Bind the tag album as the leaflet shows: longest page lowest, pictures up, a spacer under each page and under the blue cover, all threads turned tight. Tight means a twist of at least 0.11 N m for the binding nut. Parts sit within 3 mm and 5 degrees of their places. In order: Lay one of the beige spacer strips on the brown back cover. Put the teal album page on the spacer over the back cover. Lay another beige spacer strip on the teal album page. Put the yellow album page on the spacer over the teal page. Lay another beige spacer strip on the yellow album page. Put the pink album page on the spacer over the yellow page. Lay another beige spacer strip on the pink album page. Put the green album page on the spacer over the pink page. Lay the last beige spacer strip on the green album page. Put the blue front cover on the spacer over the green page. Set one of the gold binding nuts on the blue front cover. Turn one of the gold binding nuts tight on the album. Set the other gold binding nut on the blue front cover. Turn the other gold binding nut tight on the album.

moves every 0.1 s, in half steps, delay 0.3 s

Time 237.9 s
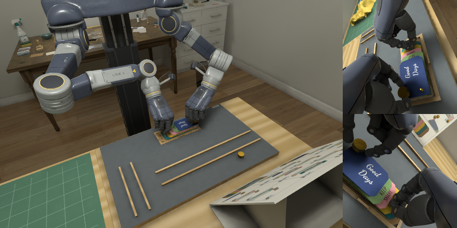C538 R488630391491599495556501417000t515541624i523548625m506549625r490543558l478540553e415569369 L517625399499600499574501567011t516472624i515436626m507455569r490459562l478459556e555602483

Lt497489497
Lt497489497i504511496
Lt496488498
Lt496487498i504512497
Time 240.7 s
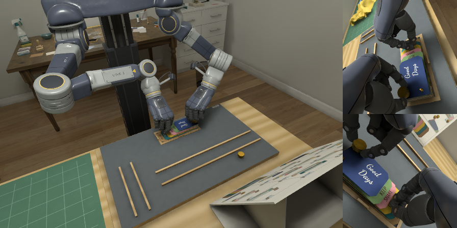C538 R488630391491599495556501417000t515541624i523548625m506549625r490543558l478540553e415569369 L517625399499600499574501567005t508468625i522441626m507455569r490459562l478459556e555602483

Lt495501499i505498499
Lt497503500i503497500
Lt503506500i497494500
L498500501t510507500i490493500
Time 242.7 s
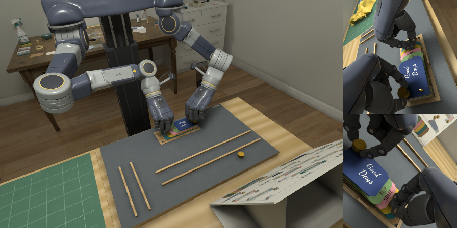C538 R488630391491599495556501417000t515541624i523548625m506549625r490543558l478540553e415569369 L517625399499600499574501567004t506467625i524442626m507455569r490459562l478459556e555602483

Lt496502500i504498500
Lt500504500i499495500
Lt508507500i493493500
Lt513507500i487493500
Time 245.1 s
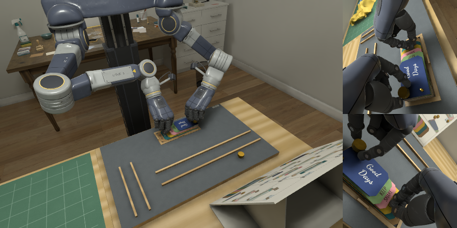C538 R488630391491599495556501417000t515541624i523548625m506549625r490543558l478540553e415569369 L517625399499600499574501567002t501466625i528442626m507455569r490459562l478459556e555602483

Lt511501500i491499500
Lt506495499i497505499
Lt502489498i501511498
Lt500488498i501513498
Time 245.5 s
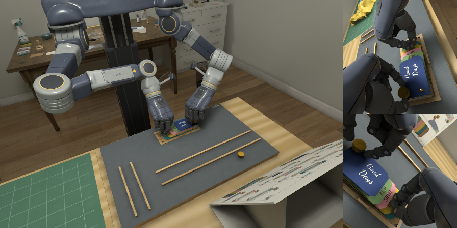C538 R488630391491599495556501417000t515541624i523548625m506549625r490543558l478540553e415569369 L517625399499600499574501567014t513474624i517435626m507455569r490459562l478459556e555602483

Lt498489498i502511498
Lt497490498
Lt497489497i503511496
Lt496488497i503511496
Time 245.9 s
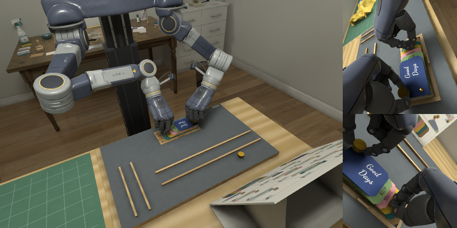C538 R488630391491599495556501417000t515541624i523548625m506549625r490543558l478540553e415569369 L517625399499600499574501567008t516470624i515439626m507455569r490459562l478459556e555602483

Lt496487497i504512496
Lt496486498i504512497
Li503513497
Lt499486498i501513497
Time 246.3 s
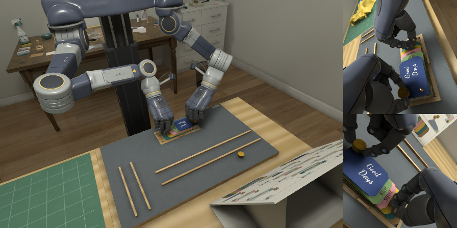C538 R488630391491599495556501417000t515541624i523548625m506549625r490543558l478540553e415569369 L517625399499600499574501567008t513470624i518439626m507455569r490459562l478459556e555602483

Lt501486498
Lt496498499i503501499
Lt495501499i505498499
Lt497502500
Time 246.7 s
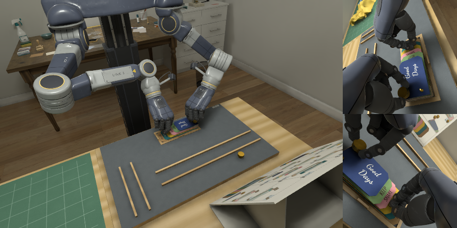C538 R488630391491599495556501417000t515541624i523548625m506549625r490543558l478540553e415569369 L517625399499600499574501567003t505466625i525443626m507455569r490459562l478459556e555602483

Lt502505500i499495500
L498500501t509507500i492493500
Lt514507500i487494501
Lt513503500i489497500
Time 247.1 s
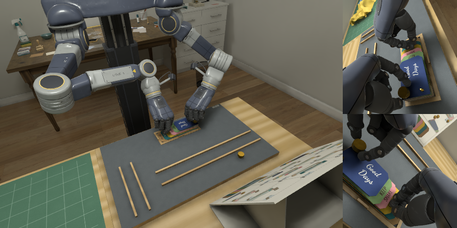C538 R488630391491599495556501417000t515541624i523548625m506549625r490543558l478540553e415569369 L517625399499600499574501567004t501467624i530441625m507455569r490459562l478459556e555602483

Lt507498499i494503499
Lt503491498i499509498
Lt500488498i501512498
Lt498489498i502511498
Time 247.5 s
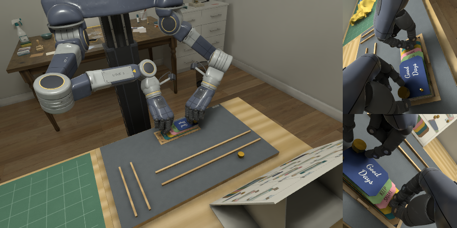C538 R488630391491599495556501417000t515541624i523548625m506549625r490543558l478540553e415569369 L517625399499600499574501567013t516473625i516435626m507455569r490459562l478459556e555602483

Lt497490498
Lt497489498i502511497
Lt497489498i503511497
Lt497488497i504511496
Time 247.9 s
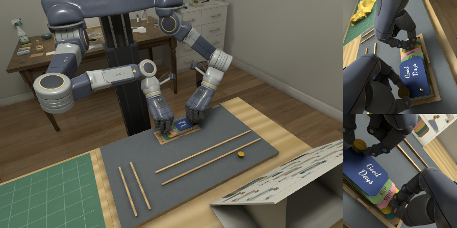C538 R488630391491599495556501417000t515541624i523548625m506549625r490543558l478540553e415569369 L517625399499600499574501567008t516470624i516439626m507455569r490459562l478459556e555602483

Lt497487497i504512496
Lt497486498i503512497
Lt498486498i501513497
Lt500486498i500513497
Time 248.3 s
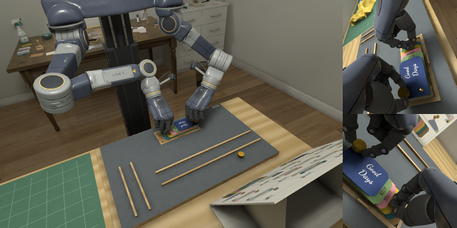C538 R488630391491599495556501417000t515541624i523548625m506549625r490543558l478540553e415569369 L517625399499600499574501567007t511469625i520440626m507455569r490459562l478459556e555602483

Lt497497499i503502499
Lt496500499i504499499
Lt496501500i504498500
Lt499504500i500496500
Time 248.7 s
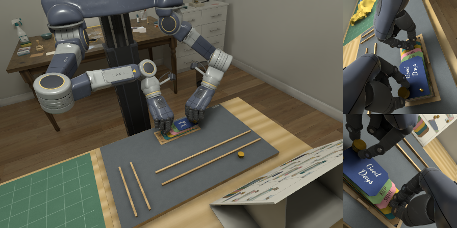C538 R488630391491599495556501417000t515541624i523548625m506549625r490543558l478540553e415569369 L517625399499600499574501567002t504466625i526443626m507455569r490459562l478459556e555602483

Lt506507500i494494500
Lt512507500i488493500
Lt514505500i488495500
Lt509500500i492500500
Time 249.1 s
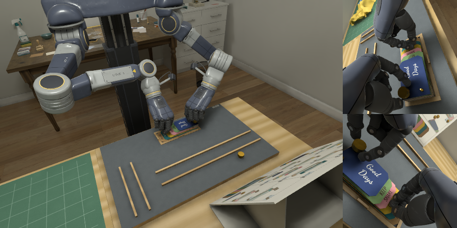C538 R488630391491599495556501417000t515541624i523548625m506549625r490543558l478540553e415569369 L517625399499600499574501567005t501468625i529440626m507455569r490459562l478459556e555602483

Lt505494499i498507499
Lt502488498i501512498
Lt501488498i502512498
Lt498490498
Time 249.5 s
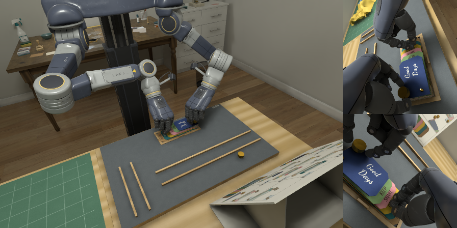C538 R488630391491599495556501417000t515541624i523548625m506549625r490543558l478540553e415569369 L517625399499600499574501567013t516473625i515435626m507455569r490459562l478459556e555602483

Lt497490497i502511497
Lt497489497i503511496
Lt496488497
Lt496487497i504512496
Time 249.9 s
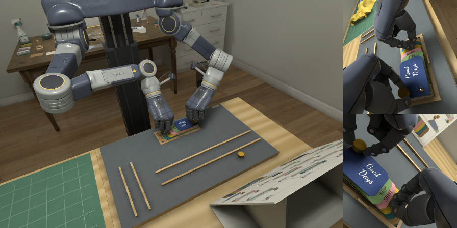C538 R488630391491599495556501417000t515541624i523548625m506549625r490543558l478540553e415569369 L517625399499600499574501567008t516470625i516439626m507455569r490459562l478459556e555602483

Lt497486498i504512497
Lt498486498i503513497
Lt499486498
Li499512496
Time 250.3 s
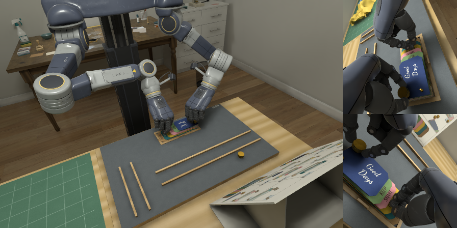C538 R488630391491599495556501417000t515541624i523548625m506549625r490543558l478540553e415569369 L517625399499600499574501567007t510469625i521440626m507455569r490459562l478459556e555602483

Lt495498499i503501499
Lt494501500i504498500
Lt496503500i502497500
Lt503506500i497494500
